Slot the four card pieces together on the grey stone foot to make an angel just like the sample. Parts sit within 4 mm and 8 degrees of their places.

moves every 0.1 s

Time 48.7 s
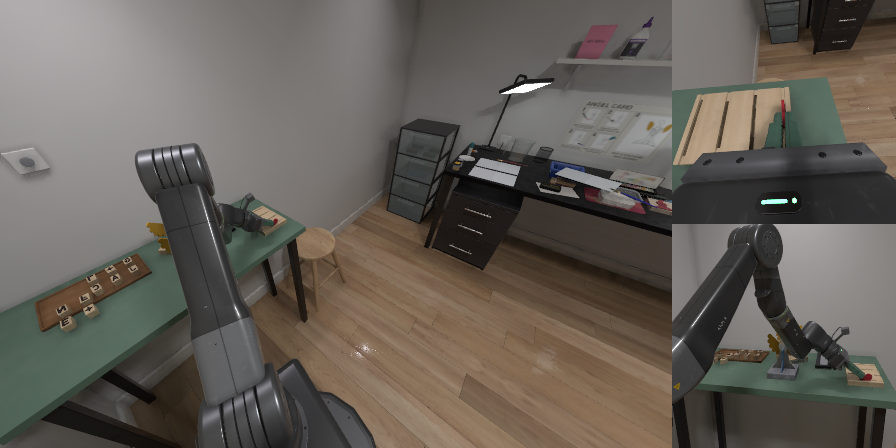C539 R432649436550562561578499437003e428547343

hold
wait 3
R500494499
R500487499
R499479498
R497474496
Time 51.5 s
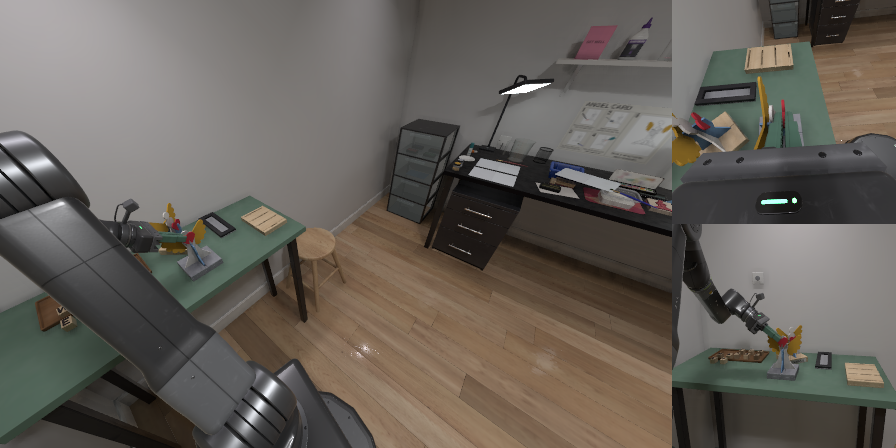C539 R380621381549562561578500438003e410531301

hold
hold
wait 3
R502499501
hold
R502500500
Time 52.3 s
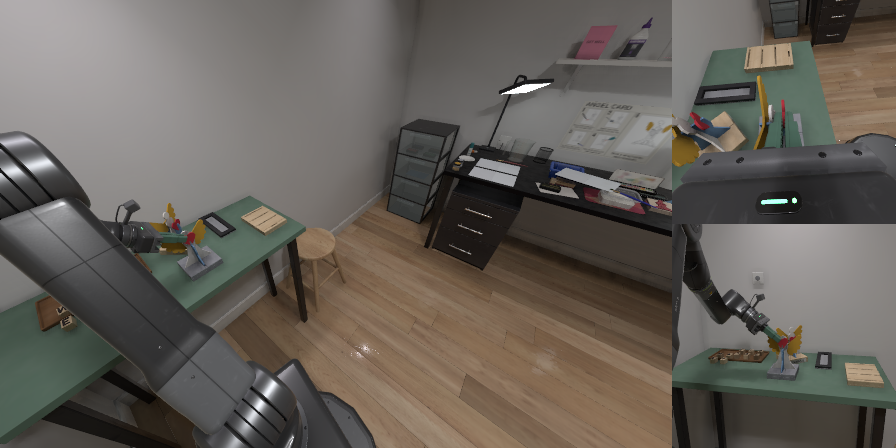C539 R380621381549562561578500438003e410531302

hold
hold
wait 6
R501501500
R501502500
R501504499
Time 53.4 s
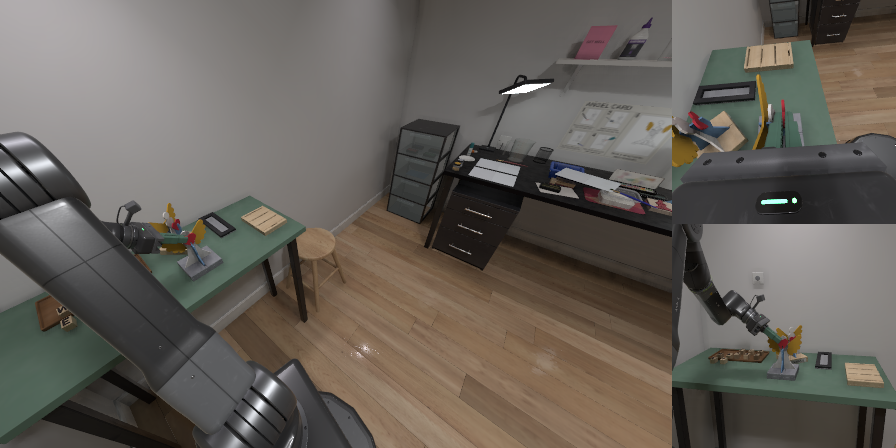C539 R380622381549562561578500438003e410531302

R501505499
R501505500
R501504500
R501504499
R501504499
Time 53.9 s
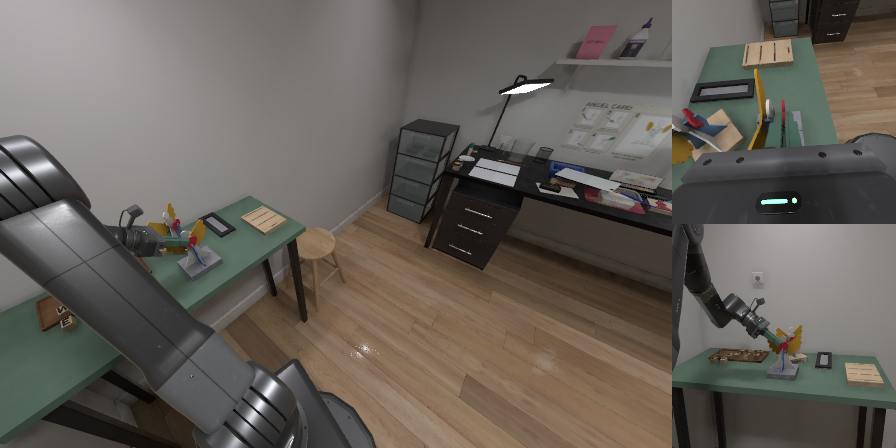C539 R380625381549562561578500438003e409532302

R501505500
R501505500
R501505500
R501505499
R501505500
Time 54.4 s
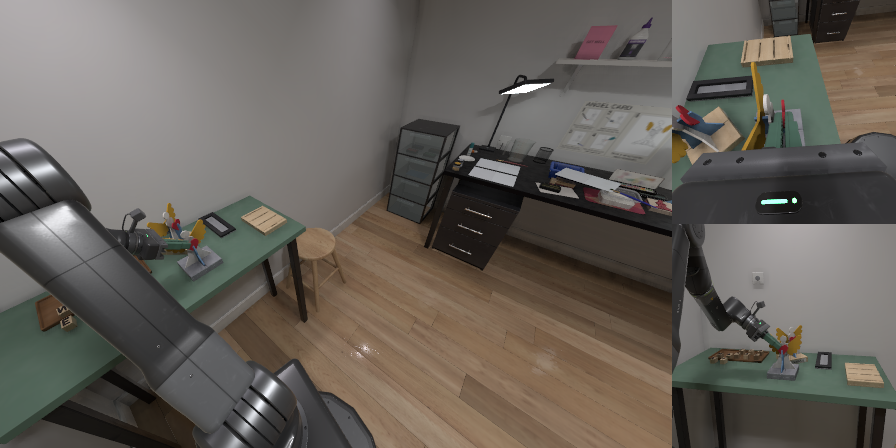C539 R380628381549562561578500438003e407534303

R501504500
R501504500
R501503499
R501502499
hold
